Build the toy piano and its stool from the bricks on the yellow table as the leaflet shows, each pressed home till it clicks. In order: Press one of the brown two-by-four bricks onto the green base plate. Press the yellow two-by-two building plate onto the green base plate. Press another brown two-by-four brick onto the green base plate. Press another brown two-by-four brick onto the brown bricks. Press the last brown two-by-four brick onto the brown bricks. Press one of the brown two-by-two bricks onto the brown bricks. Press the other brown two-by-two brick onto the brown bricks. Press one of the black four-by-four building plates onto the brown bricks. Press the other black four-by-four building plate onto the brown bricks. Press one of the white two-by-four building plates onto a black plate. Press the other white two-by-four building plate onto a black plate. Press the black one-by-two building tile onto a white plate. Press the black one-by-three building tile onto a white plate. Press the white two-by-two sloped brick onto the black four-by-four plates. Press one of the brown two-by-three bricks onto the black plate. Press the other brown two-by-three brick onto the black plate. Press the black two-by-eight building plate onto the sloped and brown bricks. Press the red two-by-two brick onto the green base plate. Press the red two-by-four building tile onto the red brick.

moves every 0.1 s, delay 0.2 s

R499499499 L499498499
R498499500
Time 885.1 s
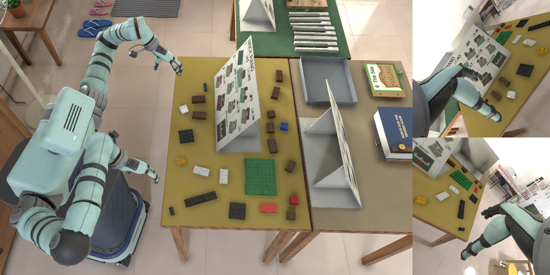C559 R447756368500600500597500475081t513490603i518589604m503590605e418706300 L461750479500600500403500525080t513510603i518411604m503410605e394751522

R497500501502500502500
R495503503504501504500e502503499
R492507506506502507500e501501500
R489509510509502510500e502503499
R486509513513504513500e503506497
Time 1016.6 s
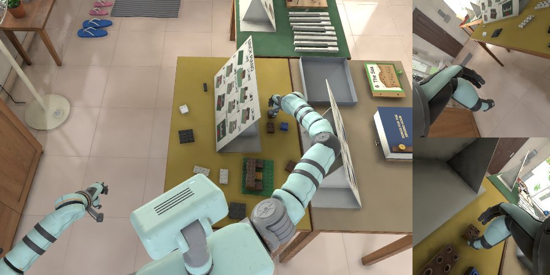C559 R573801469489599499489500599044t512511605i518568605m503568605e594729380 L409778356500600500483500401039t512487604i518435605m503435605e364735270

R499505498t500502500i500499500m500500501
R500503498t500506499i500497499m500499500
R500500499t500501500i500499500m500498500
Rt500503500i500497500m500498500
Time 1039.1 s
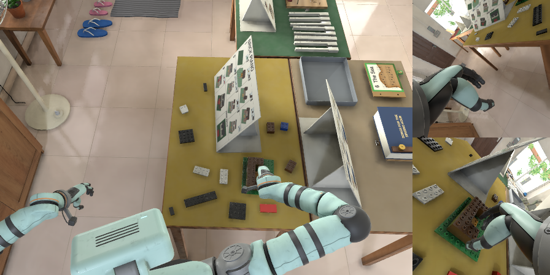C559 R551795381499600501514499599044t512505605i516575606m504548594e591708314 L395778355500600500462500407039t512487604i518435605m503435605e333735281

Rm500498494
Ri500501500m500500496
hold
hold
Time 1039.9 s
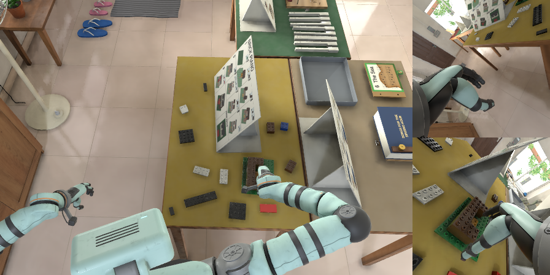C559 R551795381499600501514499599061t512489603i513589604m505537563e591708314 L395778355500600500462500407039t512487604i518435605m503435605e333735281

R461491507500497502500t500506500i500495500
R450491511501496503500t500505500i500495500
R446494515501495504500t500511502i500489502m500500498e487521537
R446496519500494504500t500501500i500498498m500500499e481520541
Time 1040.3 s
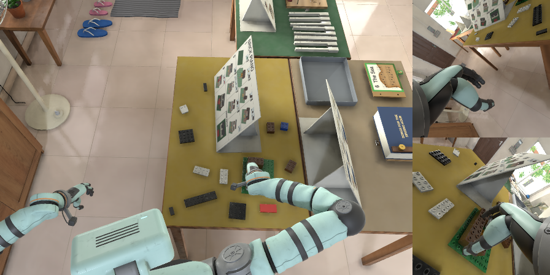C559 R537792384496600501511499599051t513496604i513582605m505537563e590711319 L395778355500600500462500407039t512487604i518435605m503435605e333735281

R447498524500494505500t500503500i500498500
R449499528501495505500t500509500i500493500m500500499
R452500532501495505500t500498498i500503498m500500501
R456502536500494505500t500500501i500500499
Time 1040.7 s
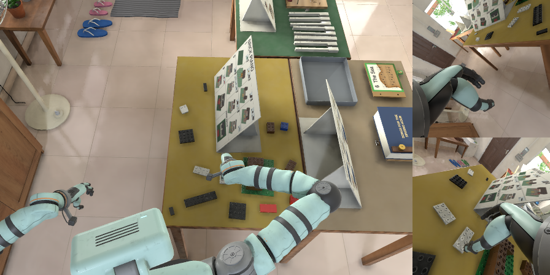C559 R513791394489599500502500600044t513501605i513577605m505537562e582721336 L395778355500600500462500407039t512487604i518435605m503435605e333735281

R460504541500494505500t500504501i500496500m500500499
R463505544501495505500t498497498i499503499m500500501
R467506547501495505500e462515525
R471507549501495505500m500500501
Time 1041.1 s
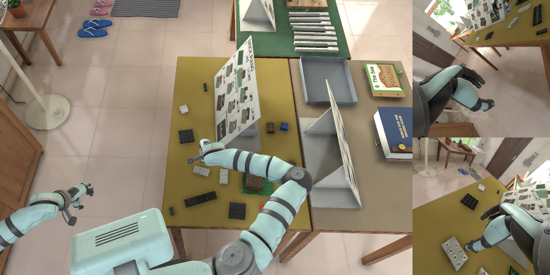C559 R493793411482598498493501600038t513504605i513574604m505537562e568730351 L395778355500600500462500407039t512487604i518435605m503435605e333735281

R477507547501496504500
R483507542501497504500
R489507532501497503500
R495506521
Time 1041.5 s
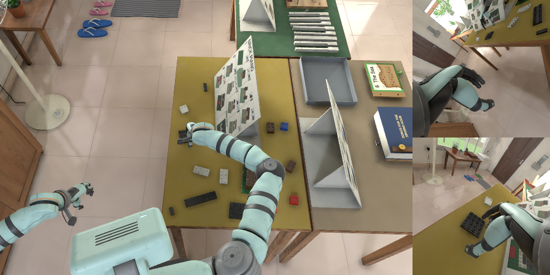C559 R480797432477597495486502599046t511500602i512579603m505537563e550736361 L395778355500600500462500407039t512487604i518435605m503435605e333735281

R500504511502500501500t501500500
R502503503t502500500
hold
hold
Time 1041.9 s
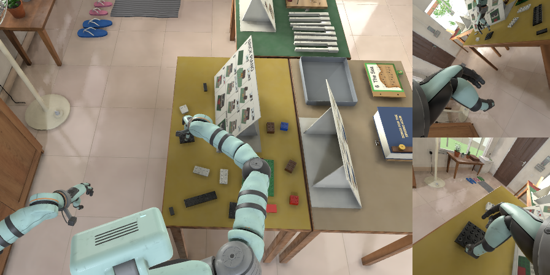C559 R477799440475597495484501599046t511499602i512579603m505537563e540740364 L395778355500600500462500407039t512487604i518435605m503435605e333735281

hold
R501499499
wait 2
R503503500
R504509501500499500500
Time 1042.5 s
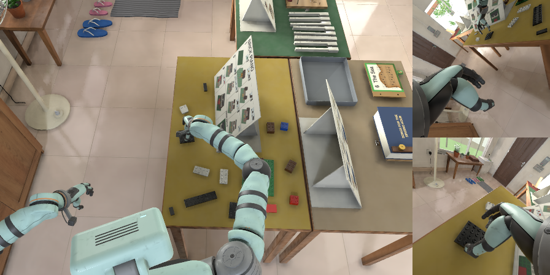C559 R477800440474597496484500599046t513499602i512579603m505537563e540741363 L395778355500600500462500407039t512487604i518435605m503435605e333735281

R502517501
R501523500
R501519499
R500510498
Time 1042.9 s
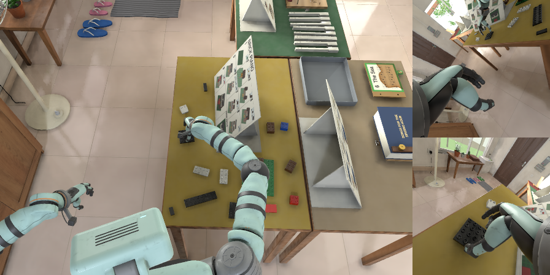C559 R478805441474597495483500599046t513499602i512579603m505537563e539744363 L395778355500600500462500407039t512487604i518435605m503435605e333735281

R501505498t499500500
R501507498t499501498i500497497
Rt499505494i500495494
R500507499t499505494
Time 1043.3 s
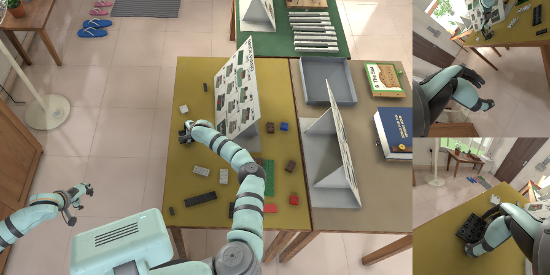C559 R478810441474597495483500599046t513500602i512580603m505537563e537747363 L395778354500600500462500407039t512487604i518435605m503435605e333735281

Rt499506494i500496494
Rt499504499i501498501
Rt499505502i501494502m500500498
Rt499509503i501490502m500500497
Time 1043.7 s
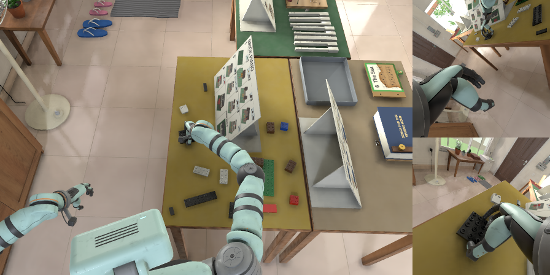C559 R478811441475597495483501599040t514503596i512575596m505537563e536748363 L395778355500600500462500407039t512487604i518435605m503435605e333735281

Rt499511502i501488501
Rt499509501i501490499m500500497
Rt498505500i500494499m500500497
hold
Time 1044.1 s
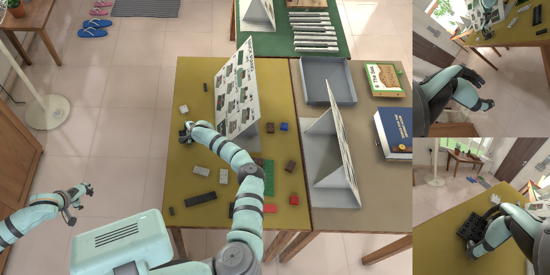C559 R478811441474597495483500599039t514504597i513574598m505537560e536748363 L395778355500600500462500407039t512487604i518435605m503435605e333735281

hold
R500502498
R500501498
R500500499
R501499499
R501498498
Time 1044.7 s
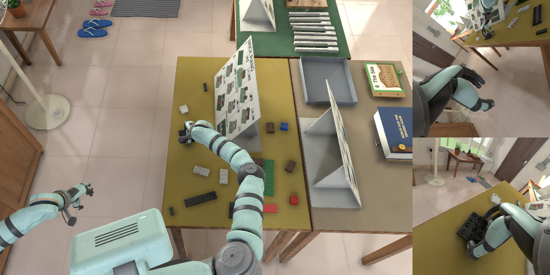C559 R478811441475597495483501599039t514504597i512574597m505537557e536748363 L395778355500600500462500407039t512487604i518435605m503435605e333735281

R500496498t500506500
R500495499
R501494498t500505500i501496500
R501493498i501496500
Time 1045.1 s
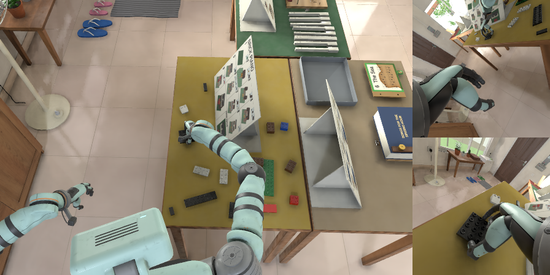C559 R478810441475597495483500599037t513505597i512573597m505537557e537747363 L395778355500600500462500407039t512487604i518435605m503435605e333735281

R501491499t500505499m500500499
Rt500506499i500494499
R500497498t500507499m500500498
Rt500508499i500492498
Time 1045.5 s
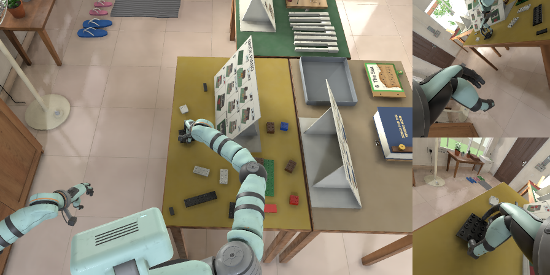C559 R478808441475597495483500599035t513506597i513571597m505537557e538746363 L395778355500600500462500407039t512487604i518435605m503435605e333735281

Rt501509499m500500498
Ri501491498m500501498
Re497508498
R500498499e497518495
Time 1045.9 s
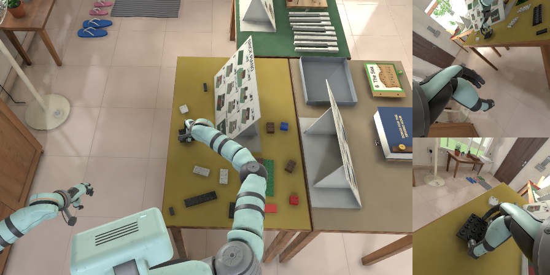C559 R478807441475597495483500599035t513506597i513572597m505537555e538746363 L395778355500600500462500407039t512487604i518435605m503435605e333735281

Re496523494
Re494524493
Re492523492
Re490523492
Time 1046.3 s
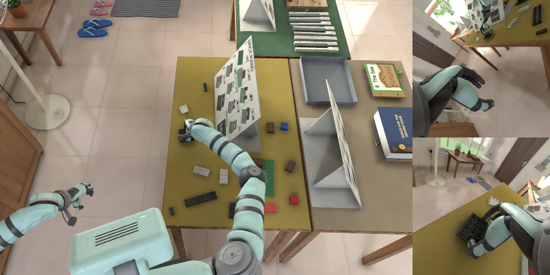C559 R478807441475597495483500599036t514506597i513572597m505538554e538752361 L395778355500600500462500407039t512487604i518435605m503435605e333735281

Re488522492
Re487519492
hold
hold
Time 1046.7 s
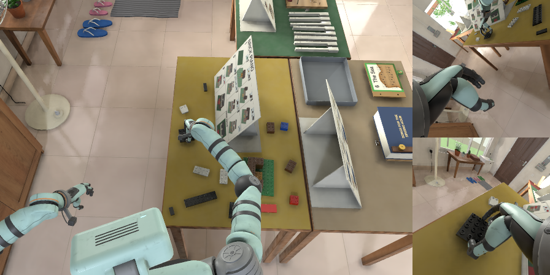C559 R478807441474597495483500599036t514506597i513571597m505538554e535762358 L395778355500600500462500407039t512487604i518435605m503435605e333735281

R501498499
hold
hold
R500494499
R501489497
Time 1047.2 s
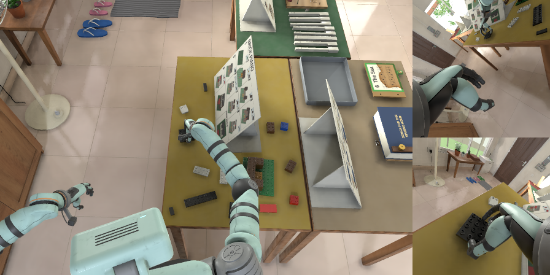C559 R478807441475597495483500599036t514506597i513571597m505538554e533764357 L395778355500600500462500407039t512487604i518435605m503435605e333735281

R505488487500496500500
R509488476500491501500
R515486465500486501500
R520485456500482501500
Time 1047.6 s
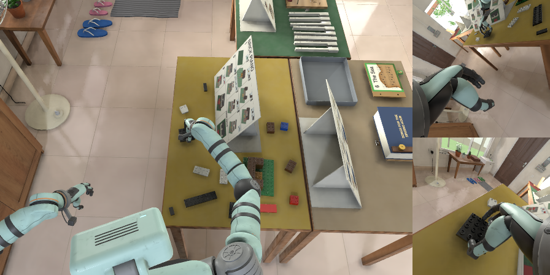C559 R479804438475597495481500598036t514506597i513571597m505538554e536764356 L395778355501600500462500407039t512487604i518435605m503435605e333735281

R525485453499479501500
R528486453498477501500
R532487455498476501500e537496477
R536488457498476501500
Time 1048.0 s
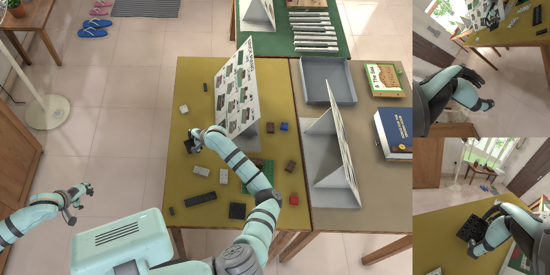C559 R487799421476597490457499590036t514506597i513571597m505538554e555766348 L395778355500600500462500407039t512487604i518435605m503435605e333735281

R541489461498476501500
R544490465497476501500
R547492469497475501500
R549493473498475501500
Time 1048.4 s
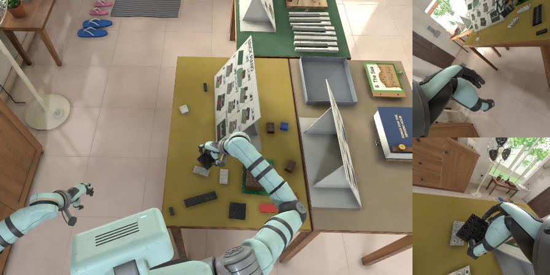C559 R503794402481596481428499569036t514506597i513571597m505538554e572763337 L395778355500600500462500407039t512487604i518435605m503435605e333735281

R552495477498476501500
R553497482498477500500e509489493
R550498487498479500500
R544499490498482500500
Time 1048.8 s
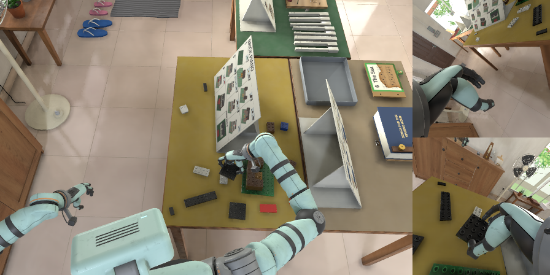C559 R525791390488596473408499538036t514506597i513571597m505538554e582756328 L395778355500600500462500407039t512487604i518435605m503435605e333735281

R534500493499487499500
R522501496499491499500
R511503498
R503506499
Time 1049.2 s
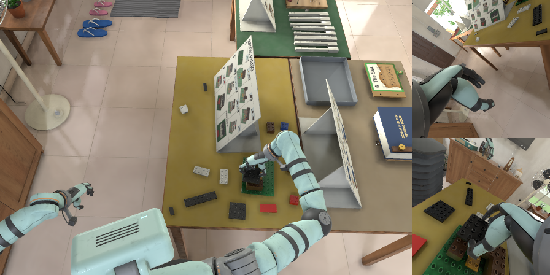C559 R545792386495595470401499513036t514506597i513571597m505538554e584752327 L395778355500600500462500407039t512487604i518435605m503435605e333735281

R501506499
R500503499t499510499m500500499
hold
hold
